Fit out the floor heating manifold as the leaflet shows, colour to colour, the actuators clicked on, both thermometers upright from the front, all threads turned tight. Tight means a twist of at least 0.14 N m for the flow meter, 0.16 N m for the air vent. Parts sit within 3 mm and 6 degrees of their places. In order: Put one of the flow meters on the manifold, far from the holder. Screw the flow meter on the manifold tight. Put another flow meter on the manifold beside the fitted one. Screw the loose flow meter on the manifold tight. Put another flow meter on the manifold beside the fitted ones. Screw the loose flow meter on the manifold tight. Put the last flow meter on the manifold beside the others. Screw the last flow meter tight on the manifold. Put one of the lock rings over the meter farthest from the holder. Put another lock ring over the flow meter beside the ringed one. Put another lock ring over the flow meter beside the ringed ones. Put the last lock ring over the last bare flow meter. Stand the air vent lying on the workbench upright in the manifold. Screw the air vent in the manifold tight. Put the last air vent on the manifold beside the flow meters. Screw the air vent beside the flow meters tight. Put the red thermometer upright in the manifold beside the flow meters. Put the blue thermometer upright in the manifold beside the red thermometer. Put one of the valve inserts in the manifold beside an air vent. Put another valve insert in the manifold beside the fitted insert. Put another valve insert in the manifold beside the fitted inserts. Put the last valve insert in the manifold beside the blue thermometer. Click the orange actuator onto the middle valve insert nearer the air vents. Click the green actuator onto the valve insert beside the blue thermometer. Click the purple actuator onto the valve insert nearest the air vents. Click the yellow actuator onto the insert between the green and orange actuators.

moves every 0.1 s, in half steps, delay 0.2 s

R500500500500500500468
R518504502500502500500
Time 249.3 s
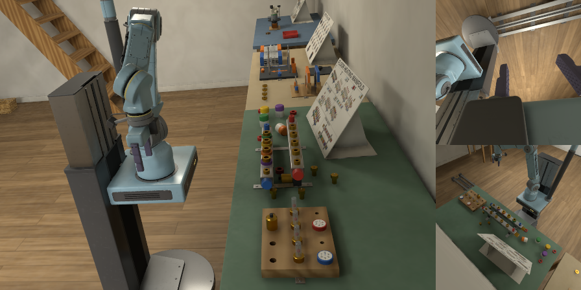C527 R438625496500600499490499401072e438553575

R544512505500506500500
R576522507500512500500
R606528511500518500500
R622530512500522500500
R624530513500526500500
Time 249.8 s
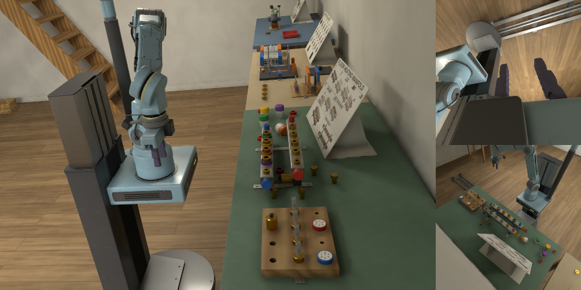C527 R451629497500600499483499402040e442554575

R628532514500530500500e581530502
R628534514500532500500
R626534513500534500500
R622536512500534500500
R624540513500532498500
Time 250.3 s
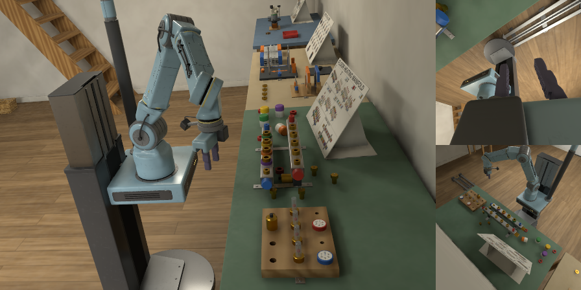C527 R486637501499600499457499410040e461561575

R620544512500532498500e585558503
R620548512500532500500e587568503
R618554512500528500500e578572499
R606564509500524498500e570574496
R588574508500520498500
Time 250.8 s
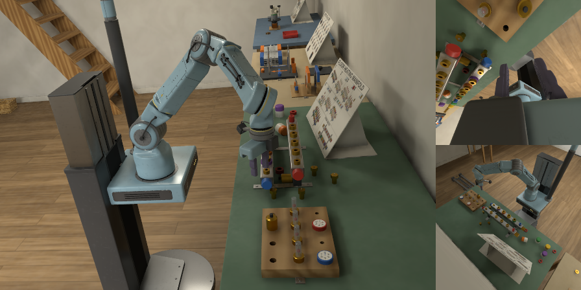C527 R520649504499600500431499427040e485576575

R560572506500514500500
R526560503500508500500
R504536499
R498514498
hold
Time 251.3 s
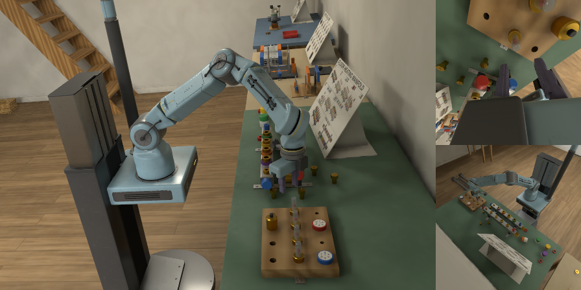C527 R537667506499600500422500438040e499593574

hold
hold
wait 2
R507508493
R513516486
R513520486
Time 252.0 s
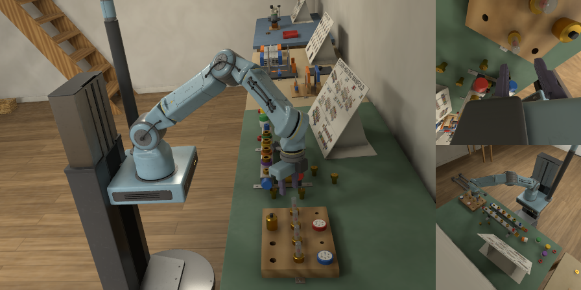C527 R537668505500600500422500438040e500593574

R508520491
R503528496
R500542500
R500548500
R500546500
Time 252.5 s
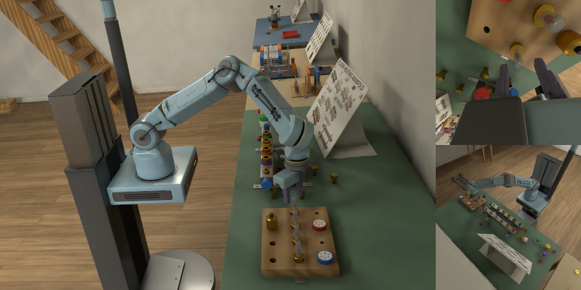C527 R539674503500600500422500438040e502598571

R498544500
R496536497e510518500
R496520497e508512502
R498506498500500500460
hold
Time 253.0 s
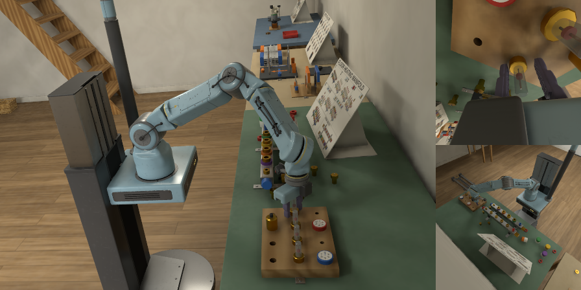C527 R539686503500600500422500438040e505604570

hold
hold
hold
hold
hold
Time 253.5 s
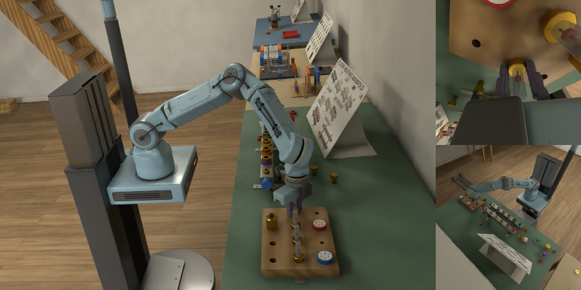C527 R539686502500600500422500438026e505604569

hold
R500482500
R499462504
R501446516500496500500
R505440534500492500500
R510434563500486500500
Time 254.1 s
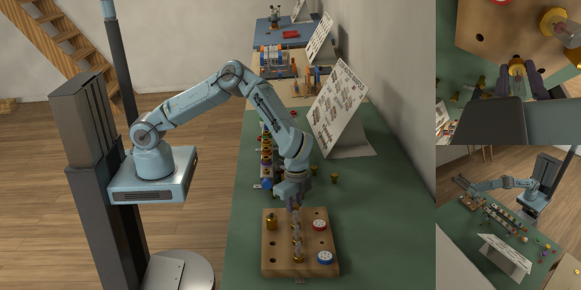C527 R539681503500600500422500437026e504602570

R512432590500482500500
R515434609500480500500e472444586
R515442617500476500500e470450588
R515452619500474502500
R515454617500472502500
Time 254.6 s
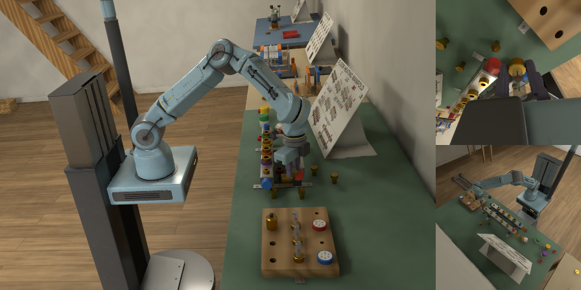C527 R542663525501600500433500426026e498587586

R516458622502470500500
R516462626502470500500
R516468626500472500500e464474566
R517470626500472500500e469482565
R516476624500472502500
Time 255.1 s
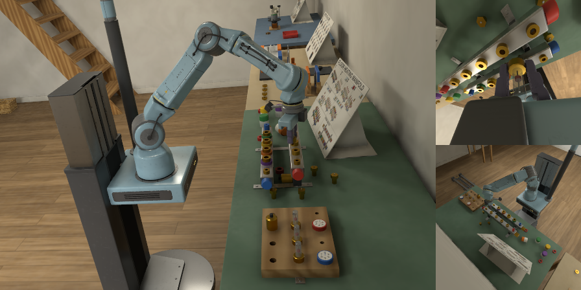C527 R546651559501600500455500411026e487576605

R516480624500474500500
R517486628500476500500
R517494626500476500500
R515510619502480500500e492510549
R512526602502484500500
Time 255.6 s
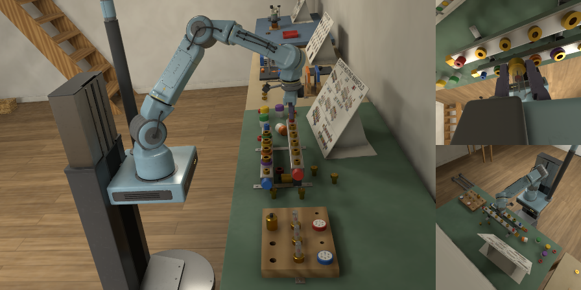C527 R551646593500600499478499402026e479572621

R509538565500490500500
R503540525500496500500
R501526506
hold
hold
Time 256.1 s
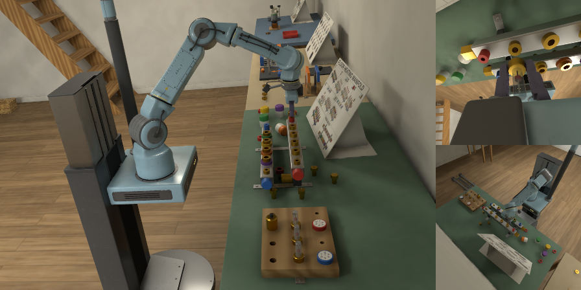C527 R553654612500600500489500401026e479575631

hold
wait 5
R500518498
R501536496
R500538498
R500528498
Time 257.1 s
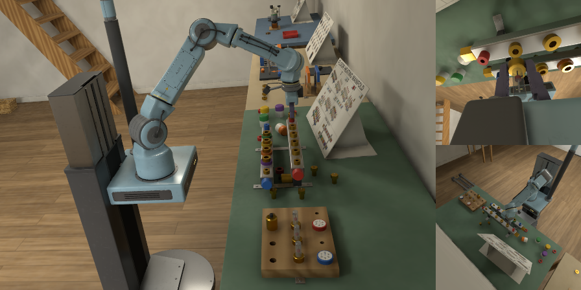C527 R553656612500600500489500401026e480576631

R500514500
R500506500
hold
hold
R505504497500546500500
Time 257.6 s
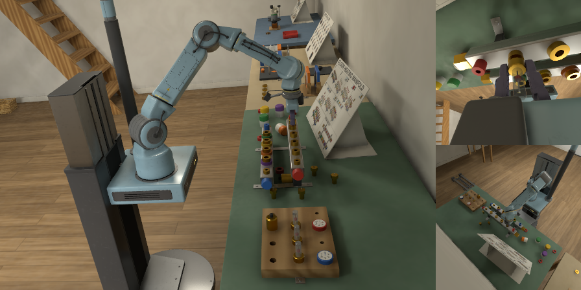C527 R554662612500600500489500401026e482578631

R509506496500592500500e511532539
R509506494500608502500e513540547
R510506492500612502500
R508506489498610502500
R506506489498612502500
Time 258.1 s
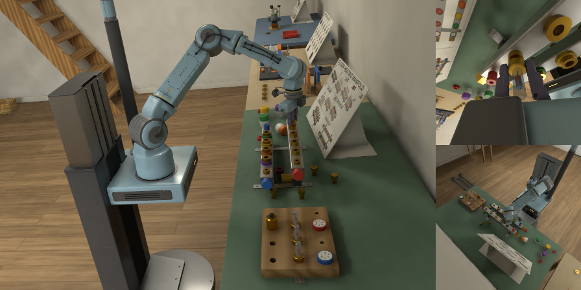C527 R555662611500600500431500427026e484584638

R503506486498612500500e514548540
R500506488500612500500e514552540
R498506487500612500500e515552536
R498506489498602502500e512548531
R497504493498564502500e509532518
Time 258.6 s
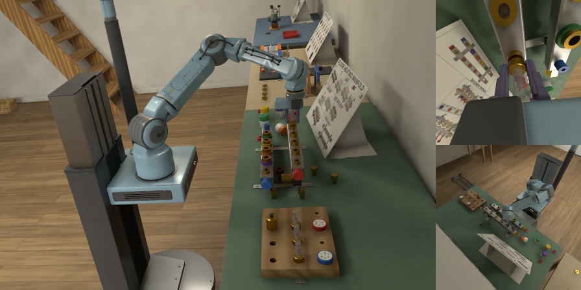C527 R556662608500600501403500524026e487595647

R500504498500524500500
hold
hold
R502504500500500500510
hold
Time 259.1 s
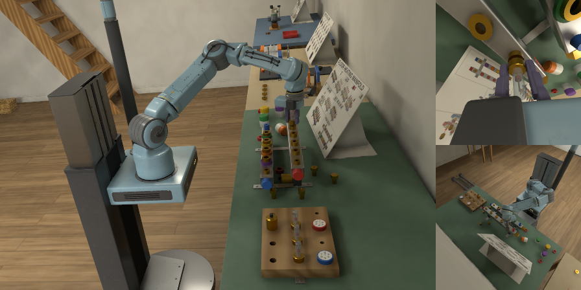C527 R556662607500600500419500559026e489601651

hold
hold
R500500500500496500500
R504498501500480500500
R508496502500460500500
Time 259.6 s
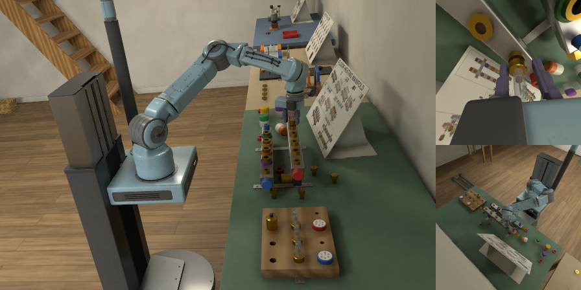C527 R556662606500600500419500559037e489601651

R507496506500430500500
R504498513500404500500
R501498516500394498500e487458473
R497500516500392498500e487462475
R493500515500390500500e488460469
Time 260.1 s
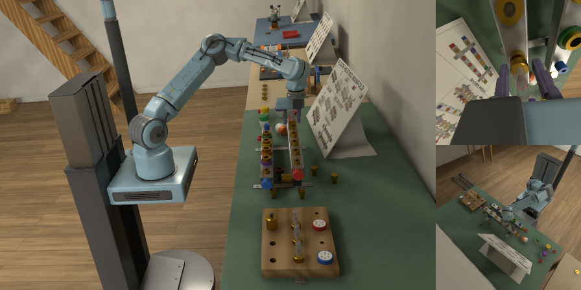C527 R557662608500600500400500501037e488594646

R491498513500394500500e487460465
R489500512500392500500e487462465
R488500510500390500500e487464463
R487498505502394500500e487466463
R483500503502392500500
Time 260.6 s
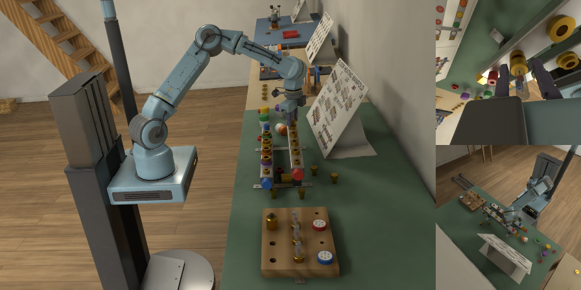C527 R555662612500600500448500414037e484584638

R484500501500394500500
R484498497500392500500
R485498493500392500500
R487500491502390498500e492480460
R490500490502392498500
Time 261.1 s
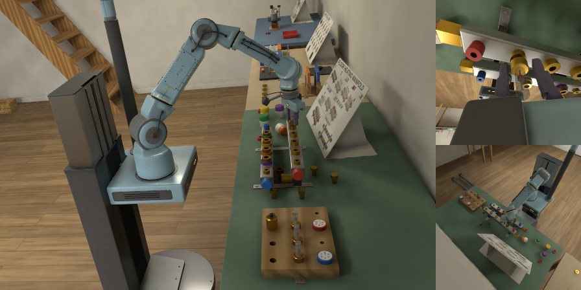C527 R551662612500600500547500412037e481575626

R493500486500392500500
R495500483500394500500
R497500485502400500500
R500500490502430500500
R505500497500464498463
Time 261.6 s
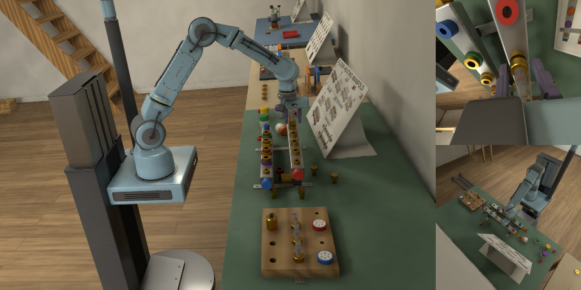C527 R549662609500600500600500495037e479570614

hold
R502500498500498500500
hold
R498500498
hold
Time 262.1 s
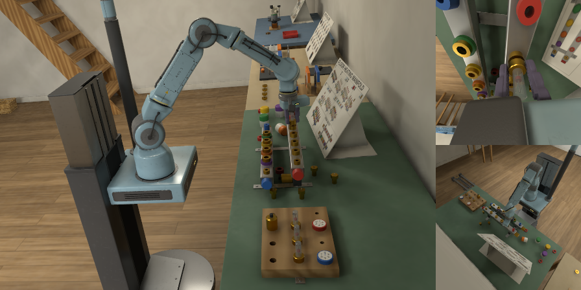C527 R550662608500600500598500521027e480570610

R498500498500510500500
R499500504500548502500e499504524
R500502508500590502500
R502502511500612502500
R504502509500616502500
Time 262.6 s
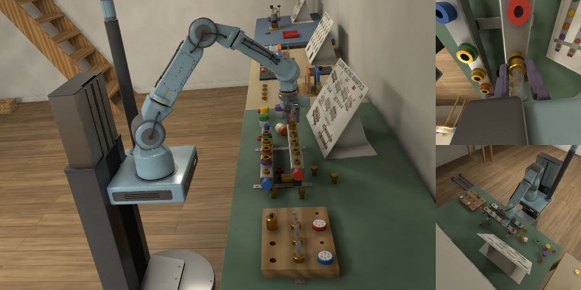C527 R550662609500600500600500497026e480570612

R507502507498616502500e504518550
R507502506498616502500e505524554
R509502504500616502500e508526551
R510502502500618502500
R510502500500620502500
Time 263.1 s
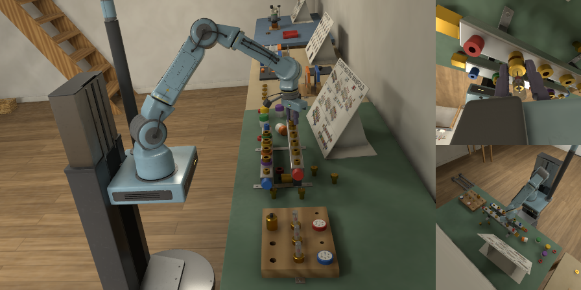C527 R552662612501600500543500410026e480574624

R509502498500618502500
R509502494500618502500e515538548
R507502493500616502500e515542546
R506502491500616502500e516544542
R504502491500616502500e516546540
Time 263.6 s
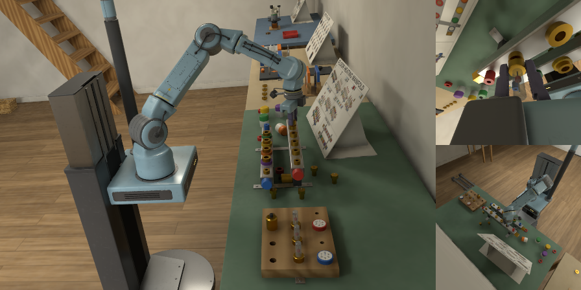C527 R556662611501600500438500421026e483582636

R502502488500616502500e517546538
R500502488500616502500e515548536
R498502489500614502500e516550534
R496502491500610502500e514550533
R497502495500572500500e510534520
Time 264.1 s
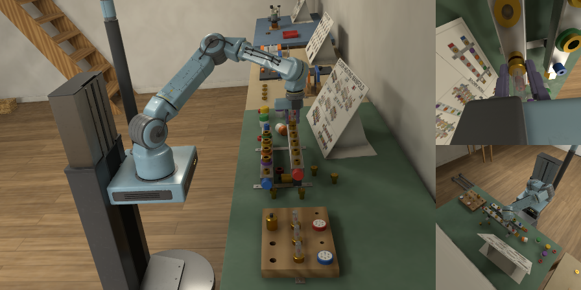C527 R556662607500600500402500520026e487594647

R500502500500526500500
hold
hold
R502502502500500500510
hold
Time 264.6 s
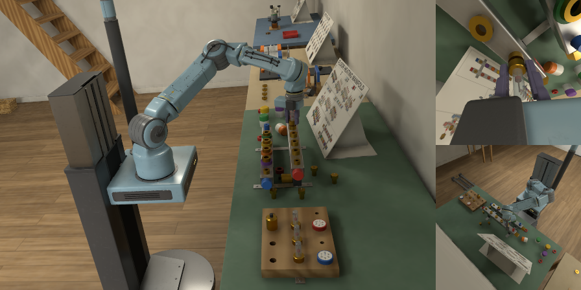C527 R555662606500600500420500559026e489601652

hold
hold
R502500500502490500500
R506500501502472500500
R507498504500446500500
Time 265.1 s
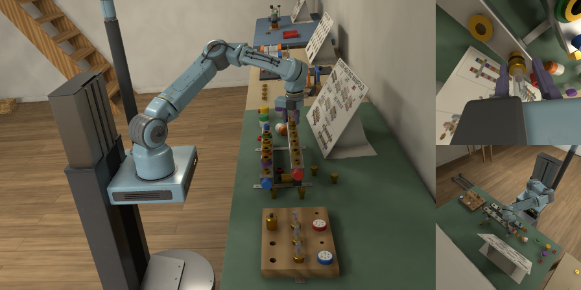C527 R556662606500600500419500559037e489601652

R506498509500418500500
R503500515500398500500e489462473
R499500516500392500500e487462473
R497500516500392500500e486460469
R493498513502392500500e486458467
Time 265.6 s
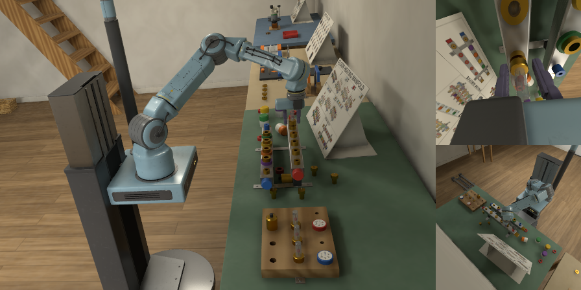C527 R557662609500600500400500493037e488594646

R491498513502392500500e486460467
R487500512500392500500e485462464
R486500507500394500500e485464464
R485498505500394500500e485466462
R484500501500394500500e486468460
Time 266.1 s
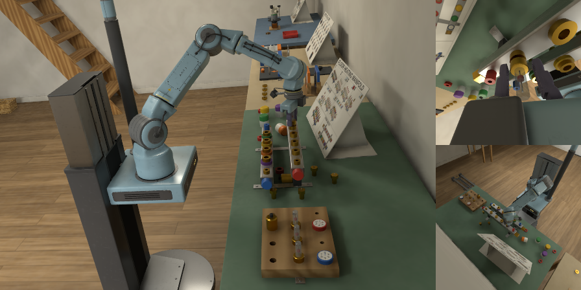C527 R555662612500600500456500410037e484583637

R484500499502394498500e488472459
R485500495502392500500
R487498493500392500500
R490500490500394498500
R490500488502392498500
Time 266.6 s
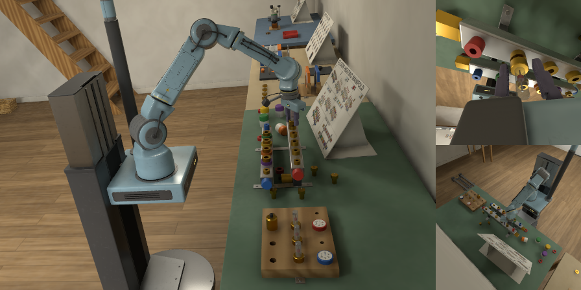C527 R551662612500600500555500416037e480575625

R493500486502392500500e498488459
R495500485500392500500e499492463
R498500487500410500500e502494468
R504498491502444500500e504498478
R507500497502476500463
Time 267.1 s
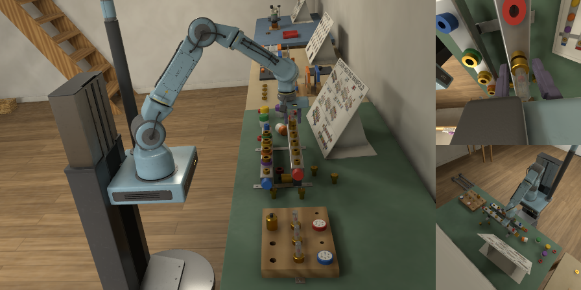C527 R549662609500600499600500503037e479570613

R502500500500492500500
R500500500
hold
hold
hold
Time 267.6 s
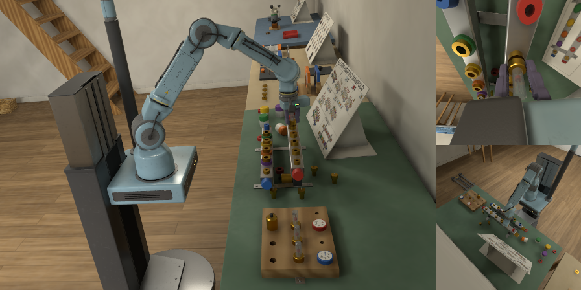C527 R550662608500600500598500521027e480570611

R498500502500522500500
R498500508500566500500
R500502512500600500500
R502502513498614500500
R506502511498616502500e502516551
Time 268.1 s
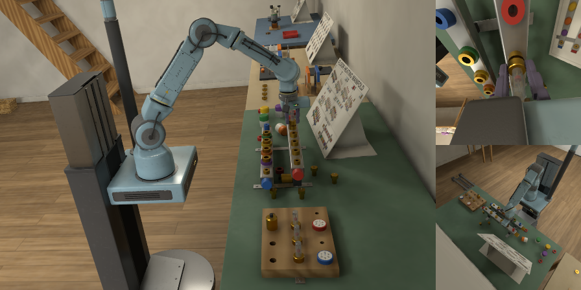C527 R550662609500600500599500488026e480571613

R508502510498618502500e505520554
R509502508498618502500e506522550
R511502504500618502500e509526549
R512502502498616502500
R513502498498616502500
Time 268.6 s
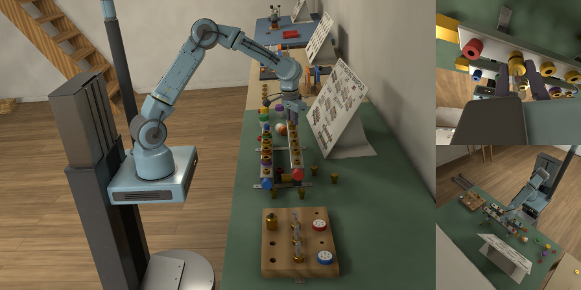C527 R552662612500600500534500406026e481575625

R511502496500618500500
R509502494498616502500e513538547
R508502491498616502500e515544548
R506502489498618502500e514546544
R504502489500616502500e514546540
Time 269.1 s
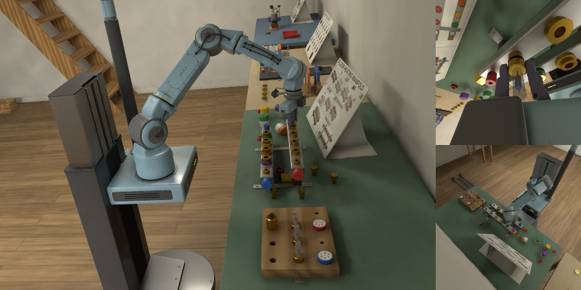C527 R555662611500600500432500427026e484583637

R503502486500614502500e514548540
R498502487500614502500
R496502487498616502500
R496502489500598502500
R497500495500554500500
